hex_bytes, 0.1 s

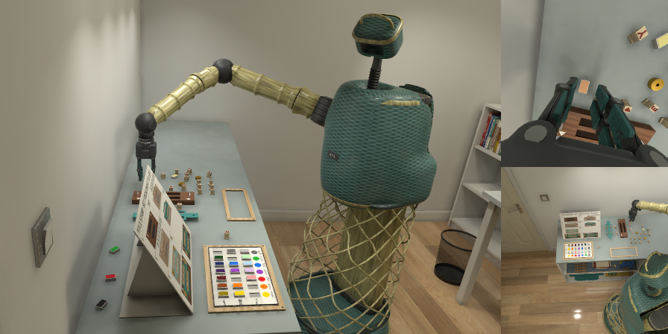R -384 731 1620, 0 100 0, 99 0 14, 34. Base. Camera 799, 3 37 93, 100 -9 0

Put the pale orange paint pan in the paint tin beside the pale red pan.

8037FD82A7F97FD800B28800800800
